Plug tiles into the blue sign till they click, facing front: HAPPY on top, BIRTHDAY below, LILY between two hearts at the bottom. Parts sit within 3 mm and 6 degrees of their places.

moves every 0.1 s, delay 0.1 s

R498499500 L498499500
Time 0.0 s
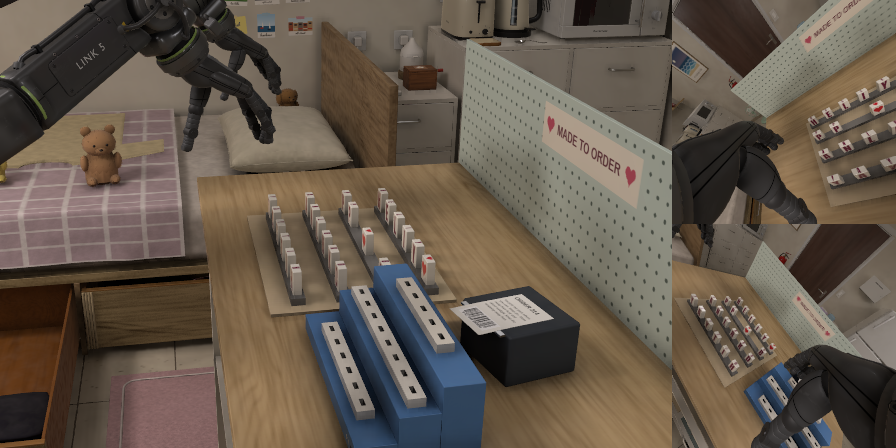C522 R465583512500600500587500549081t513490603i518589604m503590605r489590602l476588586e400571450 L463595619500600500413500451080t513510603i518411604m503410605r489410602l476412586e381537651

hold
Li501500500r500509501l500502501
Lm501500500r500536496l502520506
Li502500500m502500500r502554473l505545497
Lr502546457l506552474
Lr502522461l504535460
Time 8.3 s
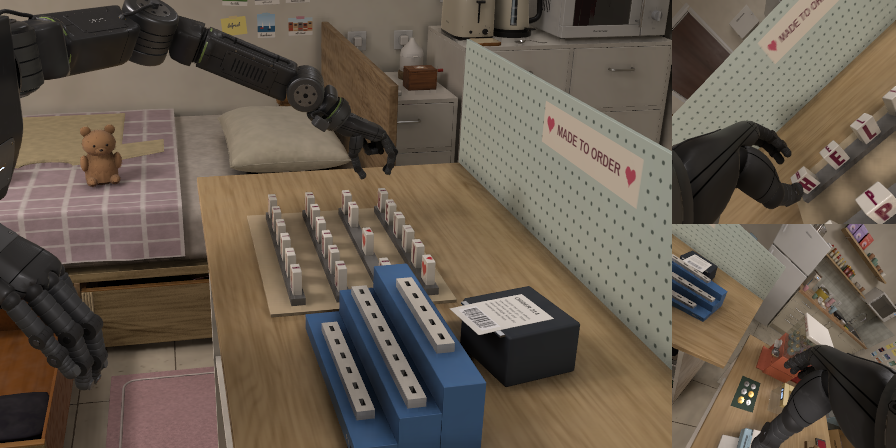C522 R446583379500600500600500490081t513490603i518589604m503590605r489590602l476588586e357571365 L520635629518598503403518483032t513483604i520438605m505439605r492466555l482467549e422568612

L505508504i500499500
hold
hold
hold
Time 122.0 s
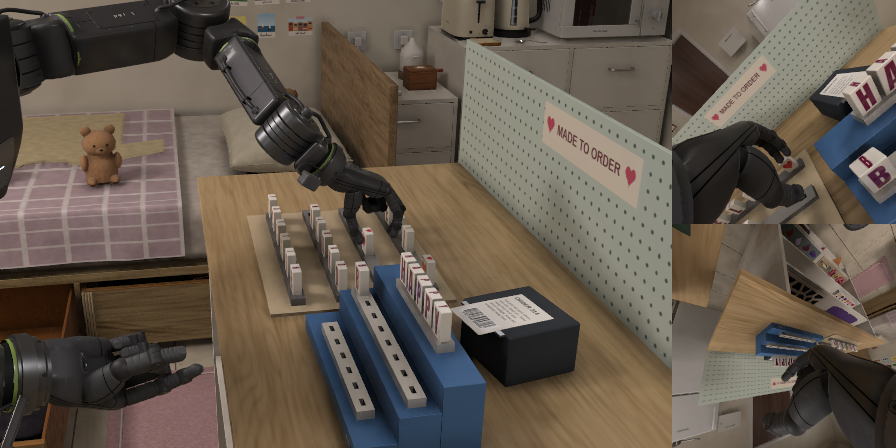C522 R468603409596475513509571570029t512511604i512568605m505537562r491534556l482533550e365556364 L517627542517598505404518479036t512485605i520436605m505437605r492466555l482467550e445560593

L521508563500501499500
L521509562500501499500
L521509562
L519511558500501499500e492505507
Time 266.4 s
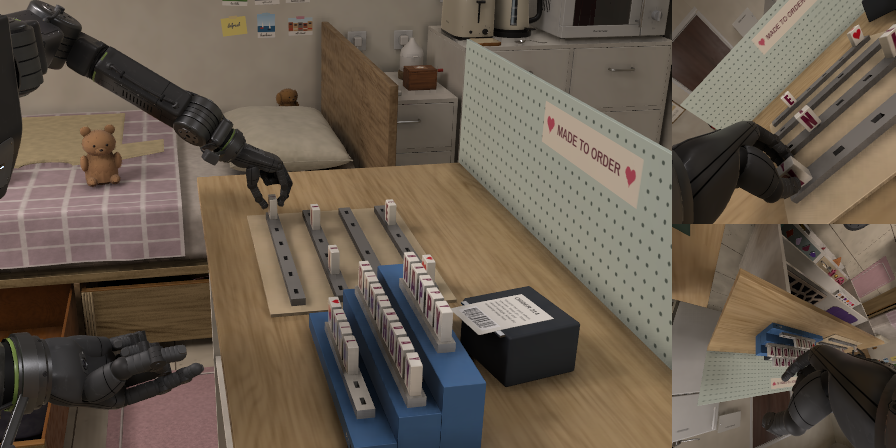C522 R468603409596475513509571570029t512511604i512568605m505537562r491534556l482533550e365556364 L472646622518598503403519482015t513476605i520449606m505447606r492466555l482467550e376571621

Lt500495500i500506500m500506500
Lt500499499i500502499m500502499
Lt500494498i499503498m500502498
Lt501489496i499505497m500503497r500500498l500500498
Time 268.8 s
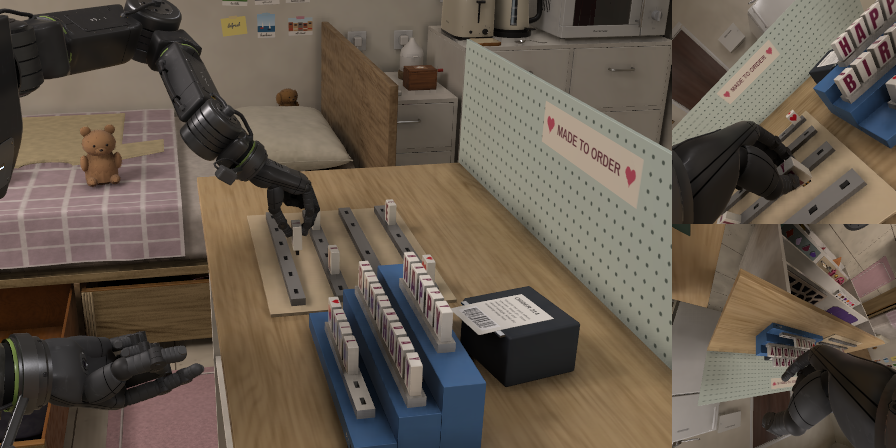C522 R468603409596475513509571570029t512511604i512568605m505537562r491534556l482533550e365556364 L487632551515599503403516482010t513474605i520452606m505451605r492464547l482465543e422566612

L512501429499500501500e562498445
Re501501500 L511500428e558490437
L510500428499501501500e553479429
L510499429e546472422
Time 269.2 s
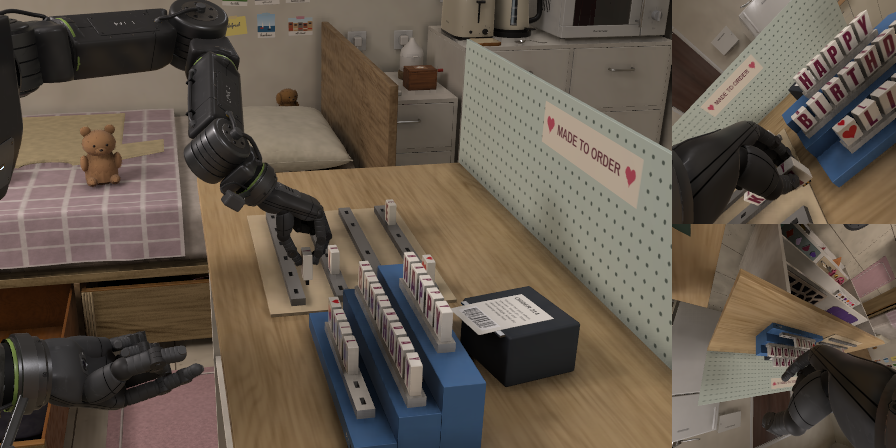C522 R468603409596475513509571570029t512511604i512568605m505537562r491534556l482533550e365556364 L491632527514599502403514482010t513474605i520452606m505451605r492464547l482465543e444565594

L510499430500500501500e537470419
L510498430e528472415
L510498430500500501500e518474415
L510498431e511486422
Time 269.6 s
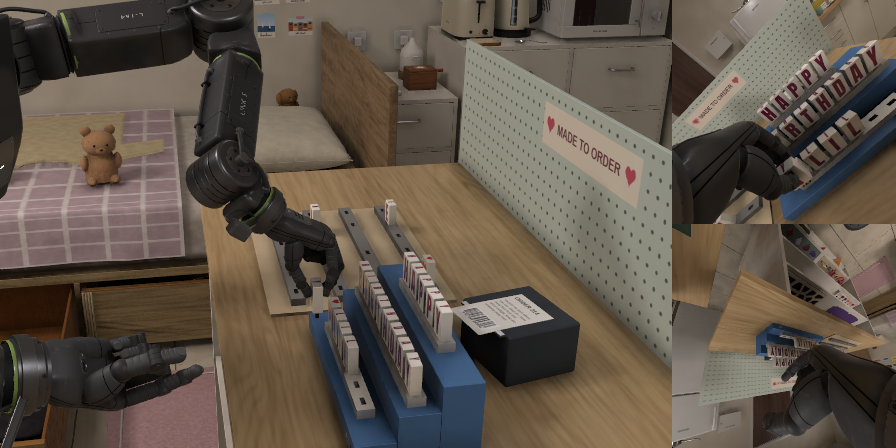C522 R468603408596475513509571570029t512511604i512568605m505537562r491534556l482533550e365556364 L495633503513599503403513482010t513474605i520452606m505451605r492464547l482465543e458556567

L511499432e505498431
L514501439e502510442
L518504449499501501500e500516452
L521506465e500521467
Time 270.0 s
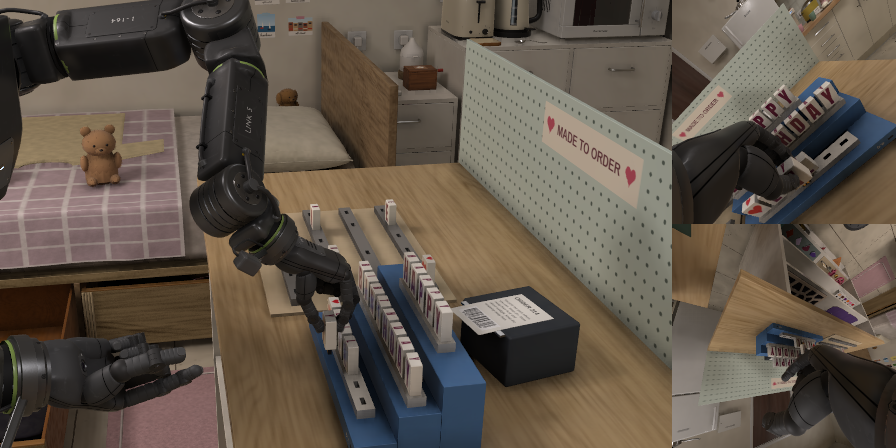C522 R468603408596475513509571570029t512511604i512568605m505537562r491534556l482533550e365556364 L500633480512599503402512482010t513474605i520452606m505451605r492464547l482465543e461553542

L521508481e500520482
L517507494e501518492
L510504500499500499500e500509499
hold
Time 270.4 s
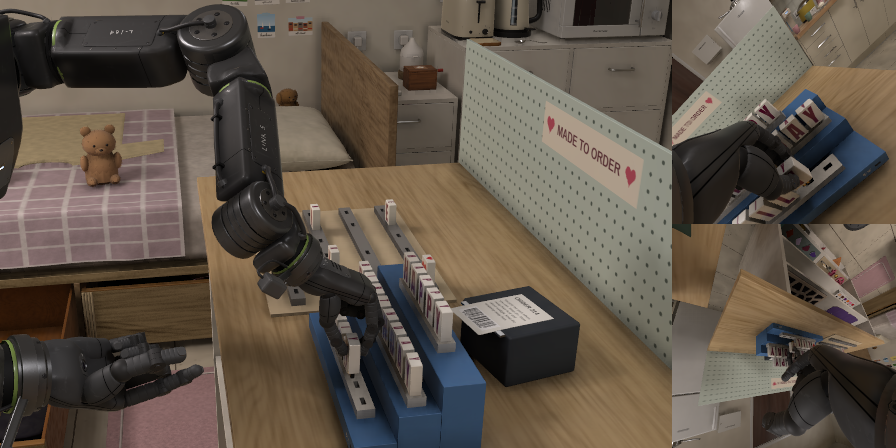C522 R468603408596475513509571570029t512511604i512568605m505537562r491534556l482533550e365556364 L507635473511599502402511482010t513474605i520452606m505451605r492464547l482465543e461559533

hold
hold
hold
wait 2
L499499502
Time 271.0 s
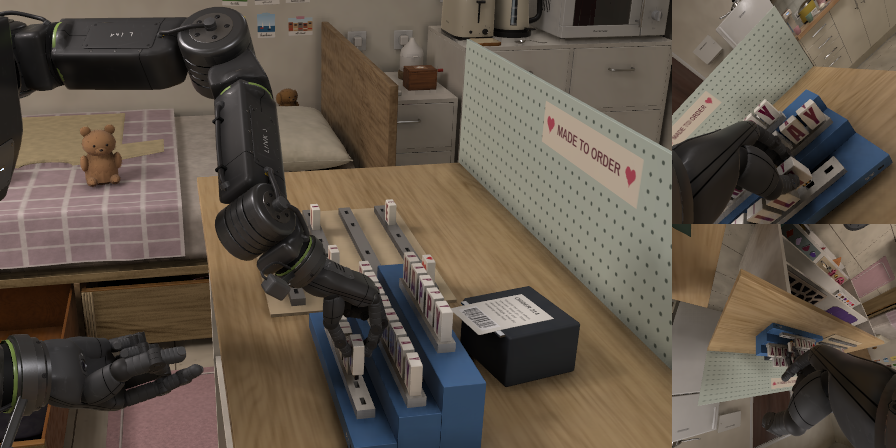C522 R468603408596475513509571570029t512511604i512568605m505537562r491534556l482533550e364556364 L508636473512599502402512482010t513474605i520452606m505451605r492464547l482465543e461560534

L499499503
hold
hold
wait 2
L499503501501498499500
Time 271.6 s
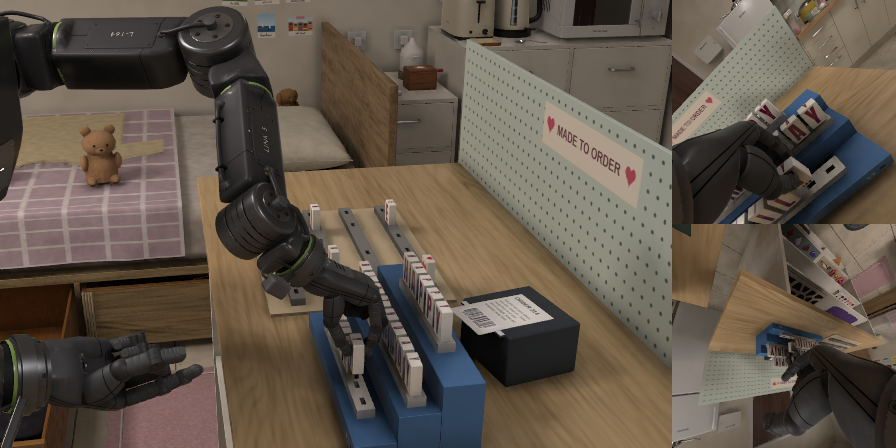C522 R468603408596475513509571570029t512511604i512568605m505537562r491534556l482533550e364556364 L508636473512599502402512482010t513474605i520452606m505451605r492464547l482465543e461560534

L499506501502496497500
L499507501
L500506501
L500506501
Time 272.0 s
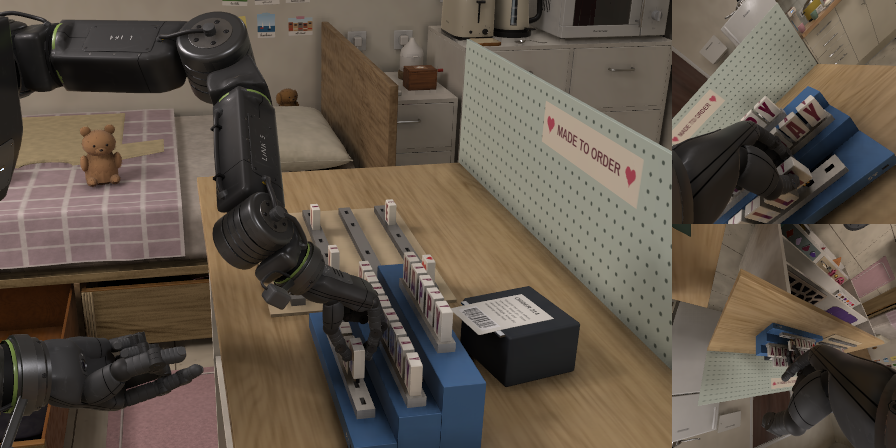C522 R468603408596475513509571570029t512511604i512568605m505537562r491534556l482533550e364556364 L508638473514599504403514479010t513474605i520452606m505451605r492464547l482465543e461561532

L499505501
L499505501
L499504501
hold
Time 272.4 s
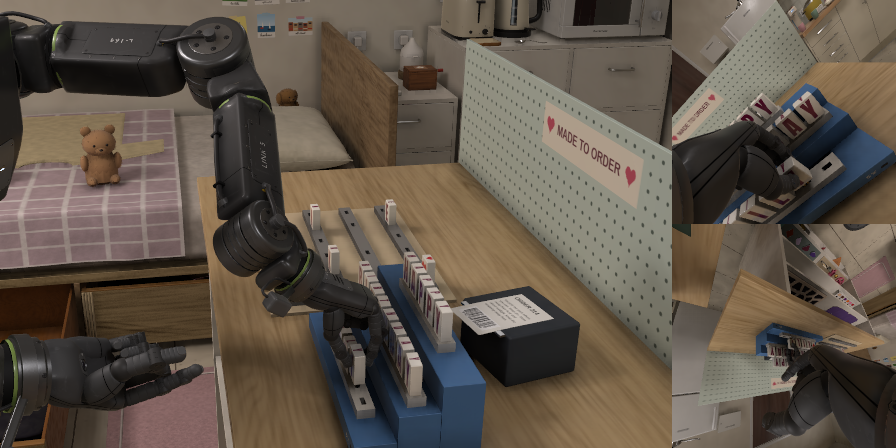C522 R468603408596475513509571570029t512511604i512568605m505537562r491534556l482533550e364556364 L508640473514599504403515479010t513474605i520452606m505451605r492464547l482465543e461563531

hold
hold
hold
L499503501t503476490i497513495m499511495r499500501l500500501
L499507501t506461477i496521489m499519489
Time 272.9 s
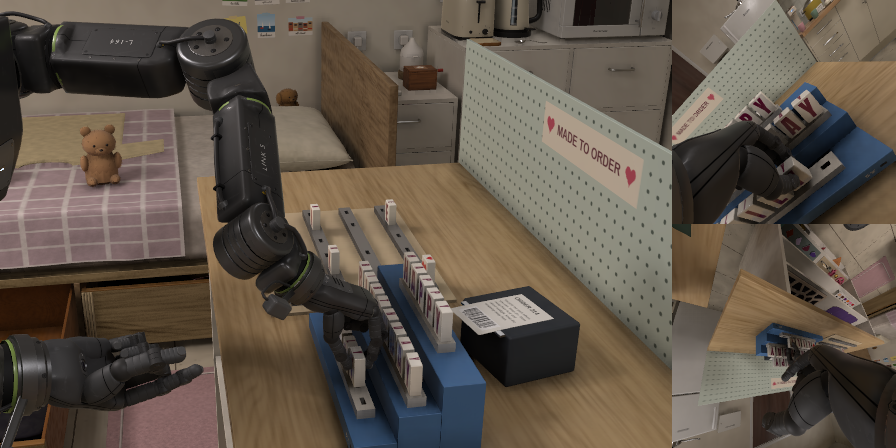C522 R468603408596475513509571570029t512511604i512568605m505537562r491534556l482533550e364556364 L508640473514599504403515479010t513474605i520452606m505451605r492464547l482465543e461564531

L499511501t508454466i495526485m498523485
L499512502r500499499
L499515502t508455466i495528484m499523485l500500499
L500518502t508456467
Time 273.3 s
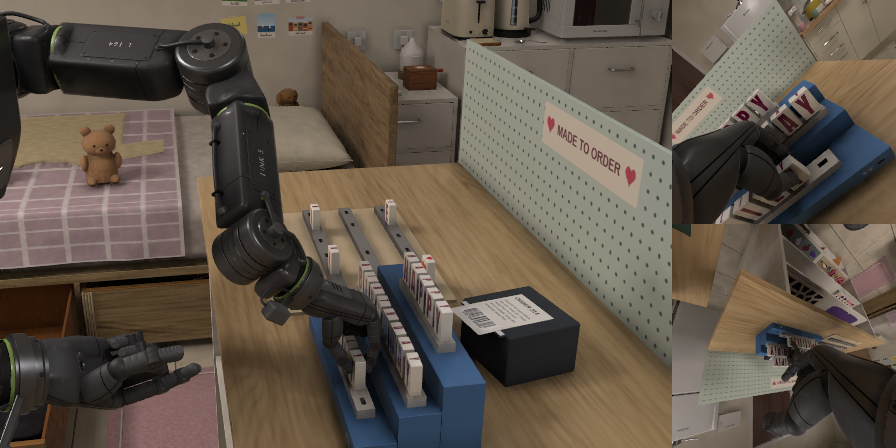C522 R467602408596475513509571570029t512511604i512568605m505537562r491534556l482533550e365556364 L508642473515599504404515478007t514471604i519451606m505451605r491464548l482465544e461565531

L500517501i495528484m498524484
L501516501
L501510501
L501503501
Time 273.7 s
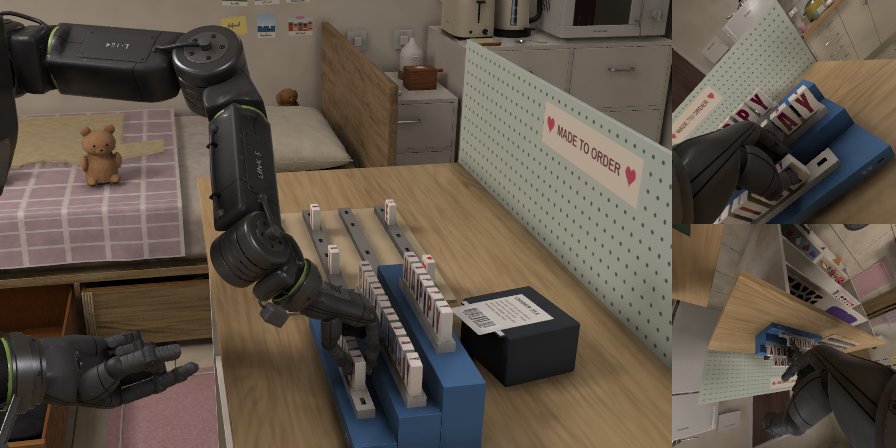C522 R467602409596475513509571570029t512511604i512568605m505537562r491534556l482533550e365556364 L508642473515599504404516478007t514471603i520451606m505451605r491464547l481465543e461566531

L501499501e500495499
L500496501
L500496501
hold
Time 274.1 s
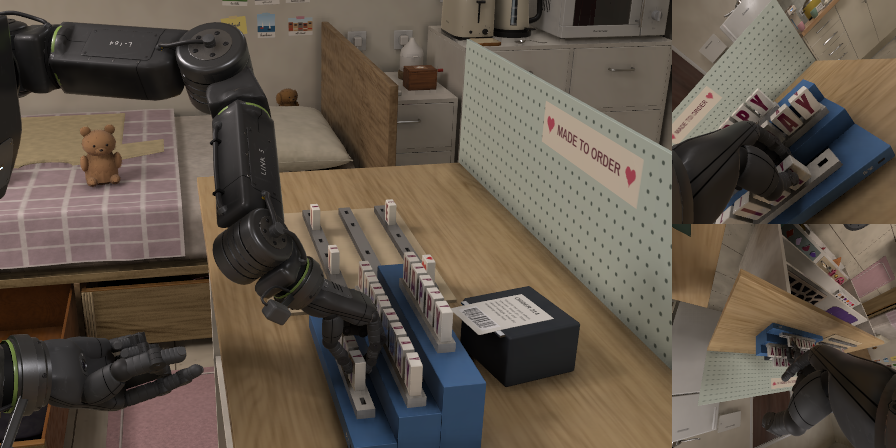C522 R468603408596475513509571570029t512511604i512568605m505537562r491534556l482533550e365556364 L508642473514599504403514479007t514471604i520452606m505452605r491464547l481465543e461565531

hold
L500498501t505461476i496521489m499519489
L500499501t501486495i499508497m500507497
Lt500501500i500499500m500499500
Lt500501500
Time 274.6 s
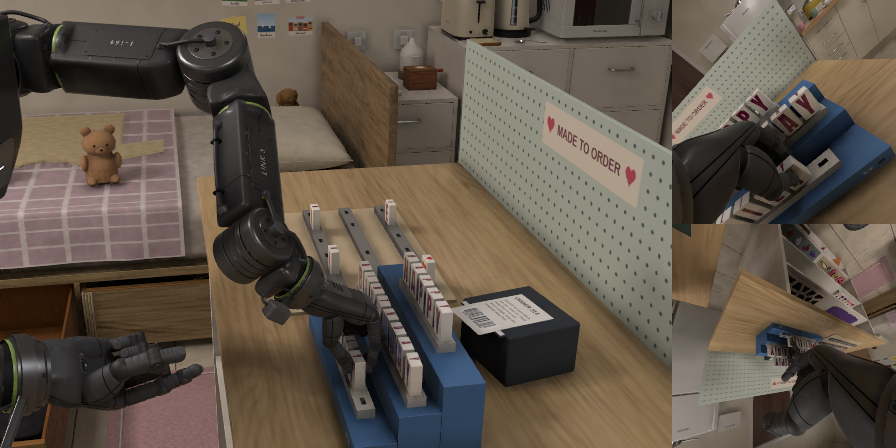C522 R468603408596475513509571570029t512511604i512568605m505537562r491534556l482533550e365556364 L508642473514599504403514479009t514473604i520451606m505451605r491464547l481465543e461564531

Lt500501500i499498500m500498500
Lt500501500i500498500m500498500
Lt500504499i500494500m500494500r500501501l500500501
Lt500506500i500493500m500493500r500500503l500501503
Lt499504500r500501504
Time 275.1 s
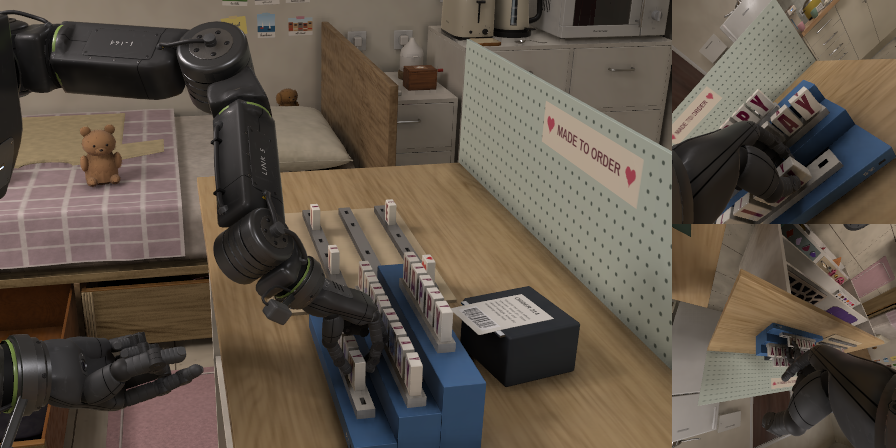C522 R468603408596475513509571570029t512511604i512568605m505537562r491534556l482533550e365556364 L508642473514599504403514479015t513476604i520448606m505448605r491464547l481465543e461564531

Lt499500500i500498499m500498500l501501504
L498492501t499504500i500495499m500493500r500503504
L496482502t500505500i500493500m500490500r500501504l500500502
L493476509m500489500r500501503l500500501
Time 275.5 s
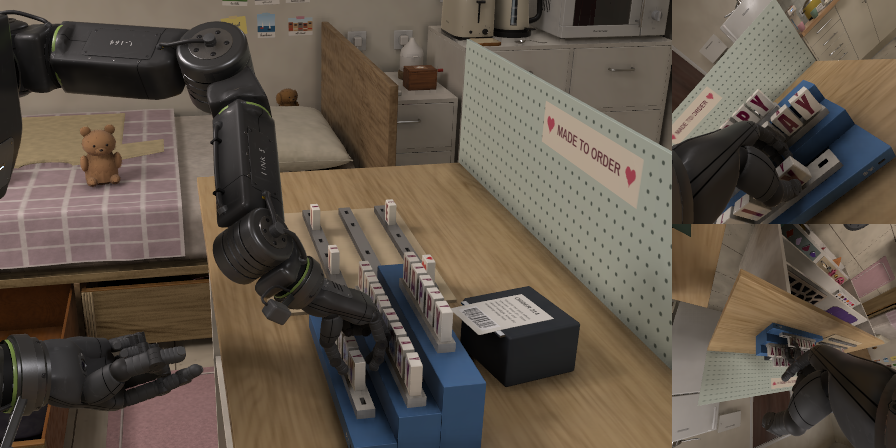C522 R468603408596475513509571570029t512511604i512568605m505537562r491534556l482533550e365556364 L508641473514599504403515479024t513479604i520443605m505444605r491465552l482467547e461564531

L490476520m500490500l500500501
L487482535m500497500r500500501e502480532
L484489550m500502500l501500501e500479545
L483495561500500500500m500504500e498482552
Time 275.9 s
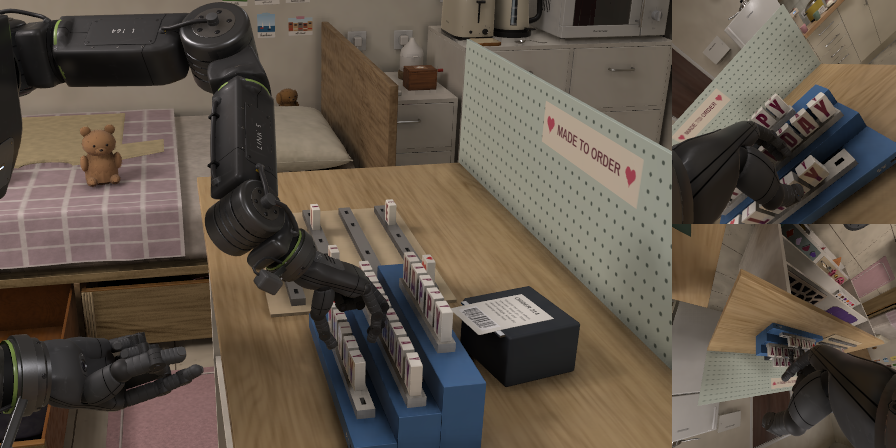C522 R468603408596475513509571570029t512511604i512568605m505537562r491534556l482533550e365556364 L505634478514599504403515479037t513484604i519436606m505432605r492466555l482467549e462558538

L482498566e495486557
L482499568500500500500l500501501e491489559
L481500568500501499500e487491560
L482500568e482491561
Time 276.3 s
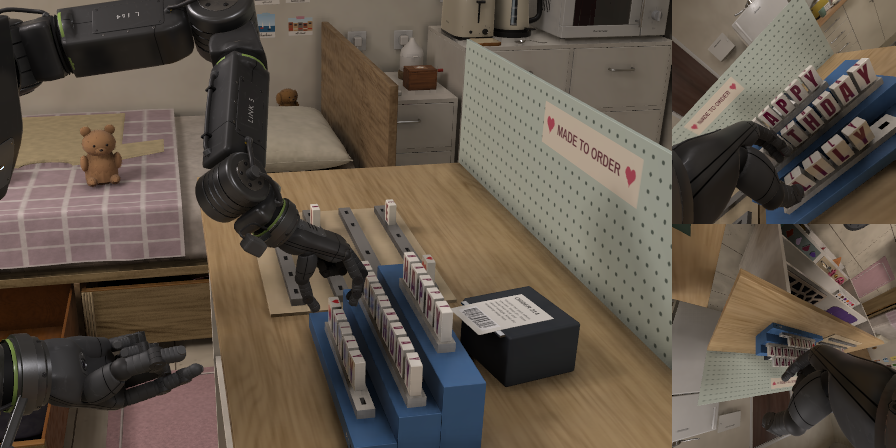C522 R468603408596475513509571570029t512511604i512568605m505537562r491534556l482533550e365556364 L500632499515599504403516479036t513485604i519436606m505436605r492466555l482467549e460552557

L483500568e478494559
L491500567e474497558
L502500564501500500500e470506560
L519501557e471518553
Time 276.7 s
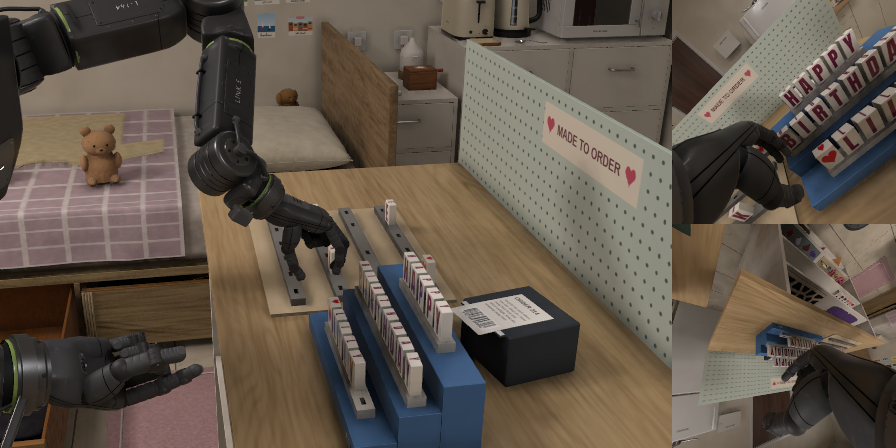C522 R468603408596475513509571570029t512511604i512568605m505537562r491534556l482533550e365556364 L494632522516599503403517480036t513485604i519436606m505436605r492466555l482468550e453550578

L534501550500501499500e473527545
L548501542e482529529
L556501536e491523515
L560501531500500498500e503514498
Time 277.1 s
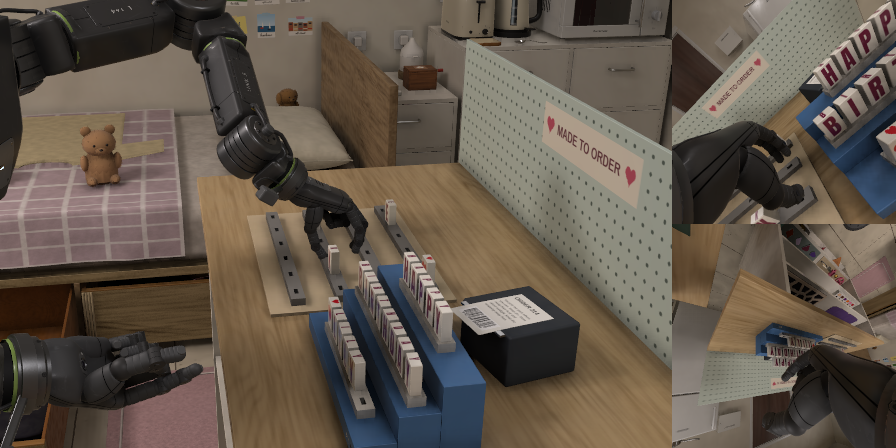C522 R468603409596475513509571570029t512511604i512568605m505537562r491534556l482533550e365556364 L504633540516599503403517481036t513485604i519436606m505436605r492466555l482468550e444557594

L561502528
L558504525500501498500
L552506522500501498500
L541510518
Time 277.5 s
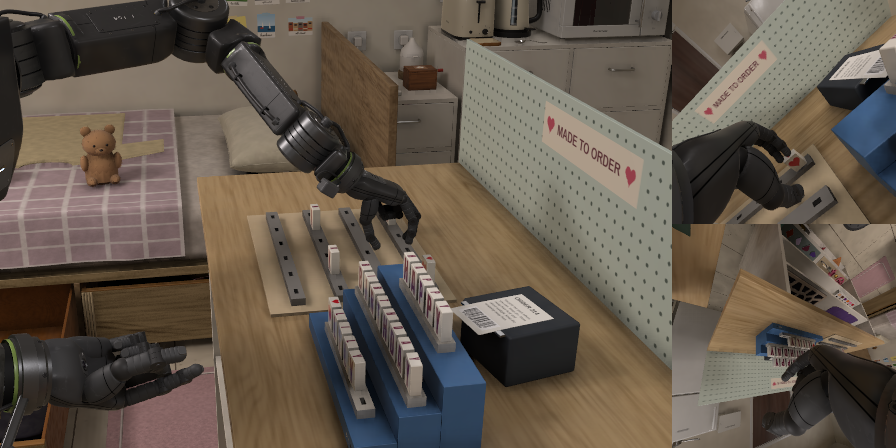C522 R468603408596475513509571570029t512511604i512568605m505537562r491534556l482533550e364556364 L525634550517598503403517481036t513485604i519436606m505436605r492466555l482468550e445561592

L530514513
L518512507
L508508502
hold
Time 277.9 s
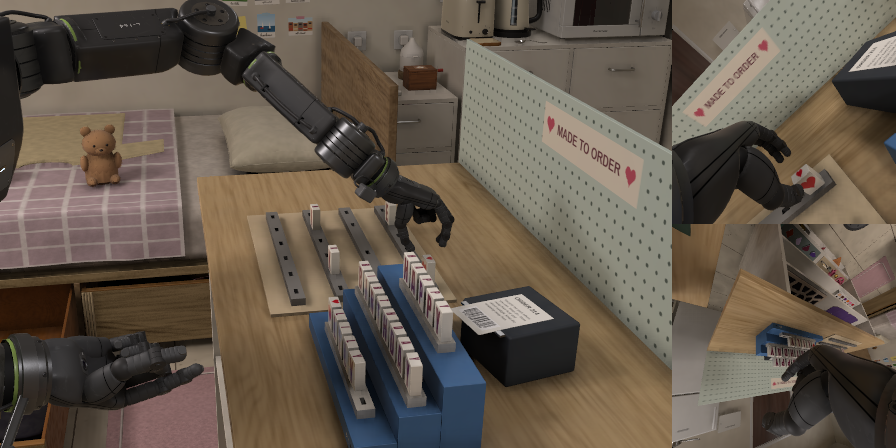C522 R468603409596475513509571570029t512511604i512568605m505537562r491534556l482533550e364556364 L536638555518598503403518482036t513485604i519436606m505436605r492466555l482468550e449565587

hold
hold
hold
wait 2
L499499499
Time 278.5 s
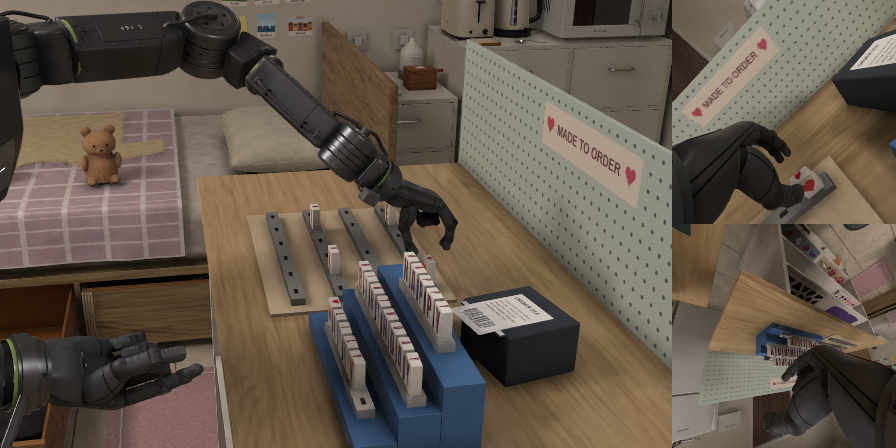C522 R468603408596475513509571570029t512511604i512568605m505537562r491534556l482533550e364556364 L537639555518598503403519482036t513485604i519436606m505436605r492466555l482468550e450566587

hold
hold
hold
L499506501i500502500e502500496
L500513501t500496501i500506500m500504501
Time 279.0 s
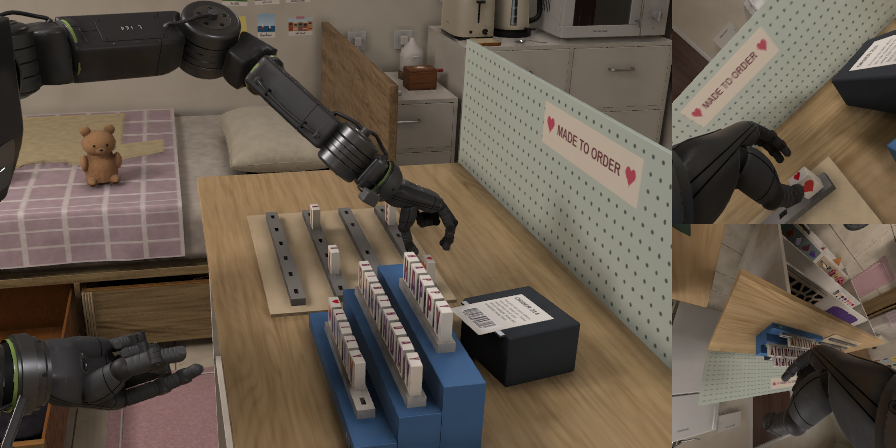C522 R468603408596475513509571570029t512511604i512568605m505537562r491534556l482533550e364556364 L537639555518598503403519482036t513485604i519436606m505436605r492466555l482468550e450566586

L500517501t500496500m500504500
L499517501t500496500i500506500m500505500
L499513501t500495500i500506500m500506500
L499509501i500506500
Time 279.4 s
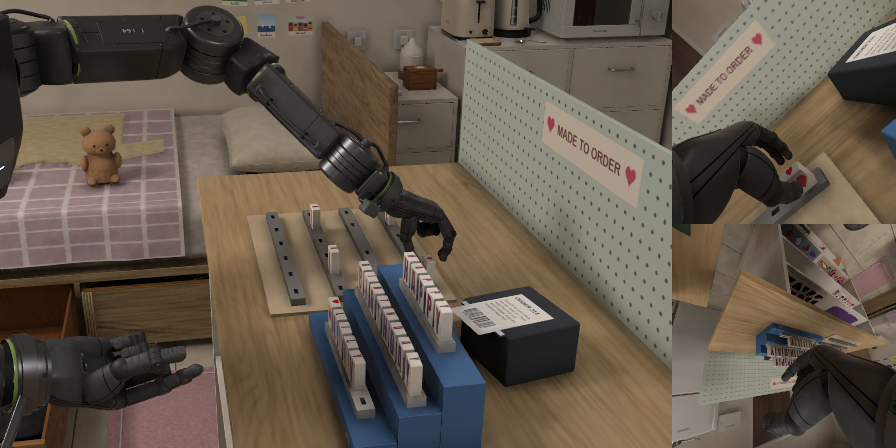C522 R468603408596475513509571570029t512511604i512568605m505537562r491534556l482533550e365556364 L538644555518598503403519482028t513481604i519442606m505440605r492466555l482468550e451568585

Lt500496500i500506500m500505500
Lt500496500i500506500m500505500
Lt500495500i500506500m500505500
Li500506500m500505500
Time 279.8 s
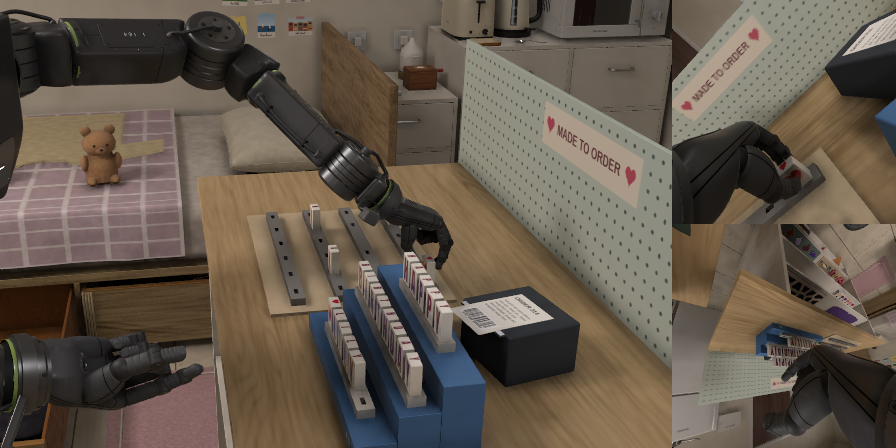C522 R468603409596475513509571570029t512511604i512568605m505537562r491534556l482533550e365556364 L538647555518598503403519482017t513477605i520449606m505446605r492466555l482468550e451570584

Li500504500m500506500
Lt500501500i500501499m500506500
Lt500496499i500504498m500501499
Lt500490497i499506498m500502498r500500499l500500499
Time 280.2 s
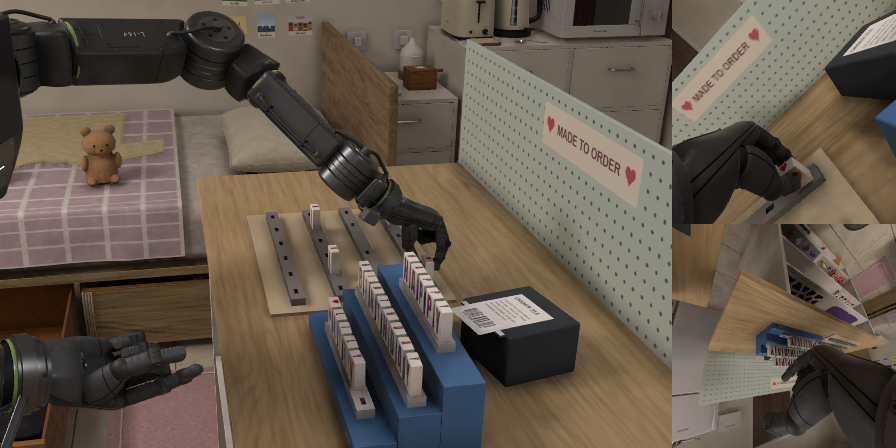C522 R468603408596475513509571570029t512511604i512568605m505537562r491534556l482533550e365556364 L538646555518598503403519482011t513476605i520452606m505451606r492466555l482468550e451569584

L499495500t501485496i499507498m500503497r500500497l501500498
L499486500t501485496i498507498m500505498
L497474500t502486496l501499498
L494465499i498508497m499505498r500500498l501500498
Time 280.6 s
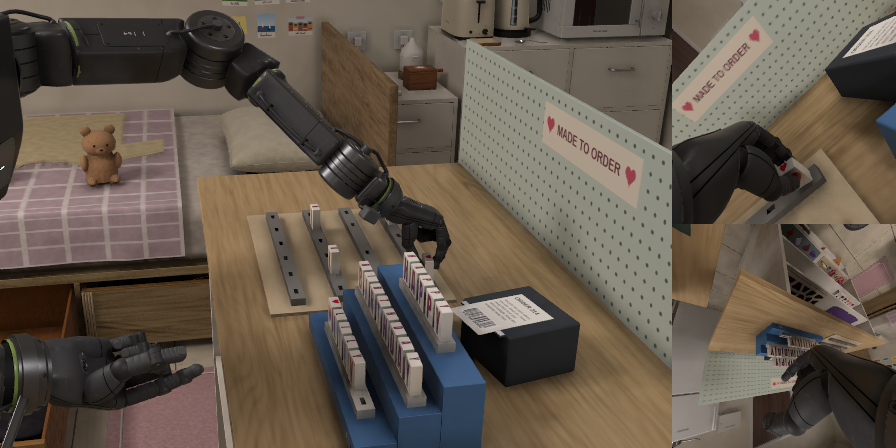C522 R468603409596475513509571570029t512511604i512568605m505537562r491534556l482533550e365556364 L538645555518598503403519482010t512474605i520453606m506451605r492466553l482468548e451569585

L486463496r500500498e493477511
L476467491r500500498l500500498
L464477486
L451488480500500501500r500500498l500500498
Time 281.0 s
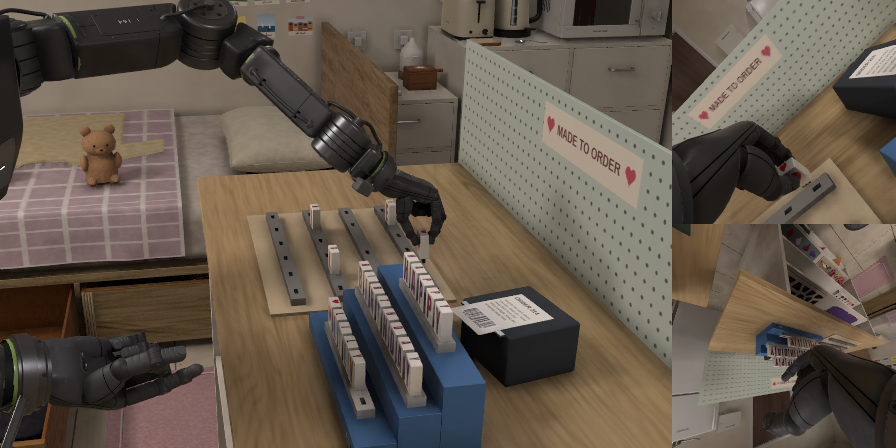C522 R468603409596475513509571570029t512511604i512568605m505537562r491534556l482533550e365556364 L534634554519598503403519482009t512474605i520453606m505451605r492466551l483467546e448562589

L442497476
L438501474500500502500e489497513
L437503472r500499498l500499499e494499507
L438504470e499500501
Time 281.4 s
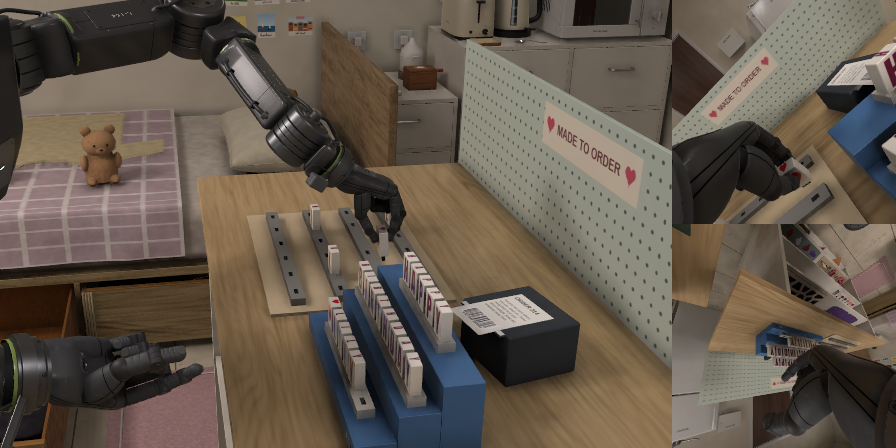C522 R468603409596475513509571570029t512511604i512568605m505537562r491534556l482533550e365556364 L516631546518598503403519482009t512474605i520453606m505451605r492467549l482467544e443560595

L444504463499500502500
L453504455
L467503446e527505464
L482502438500500502500e535497447
